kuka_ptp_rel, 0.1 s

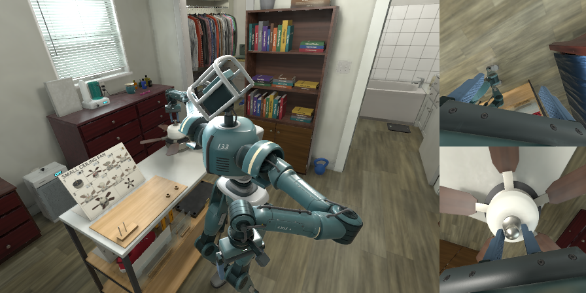R joints 71 128 -100 37 -63 85 -149, -158 -782 238, -1 0 -100, 82 -57 -1, 35. L joints 56 81 -40 121 94 -106 107, 349 370 263, 1 0 -100, 93 -36 1, 110. Torso joints 433. Base. Camera 655 651 906, -57 -66 -49, -74 67 -4

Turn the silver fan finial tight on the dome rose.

R: PTP_REL {A1 0.02, A2 -0.02, A3 -0.08, A4 -0.09, A5 0.12, A6 -0.02, A7 0.84}
L: GRIP(110.0)
